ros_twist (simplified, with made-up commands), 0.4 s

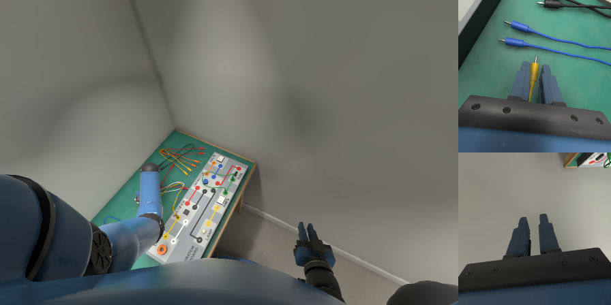R 284 -216 255, 87 0 -49, 0 100 0, 18. L 293 431 18, -68 3 -73, 4 100 1, 18. Base. Camera 101 11 900, 57 9 -82, 16 -99 0

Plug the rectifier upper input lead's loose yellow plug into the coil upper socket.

right_twist: {linear: {x: 0.000, y: 0.000, z: 0.000}, angular: {x: 0.00, y: 0.00, z: 0.00}}
right_gripper: {position: 0.018}
left_twist: {linear: {x: 0.000, y: 0.000, z: 0.001}, angular: {x: 0.00, y: 0.00, z: 0.00}}
left_gripper: {position: 0.000}
cmd_vel: {linear: {x: 0.000, y: 0.000}, angular: {z: 0.000}}
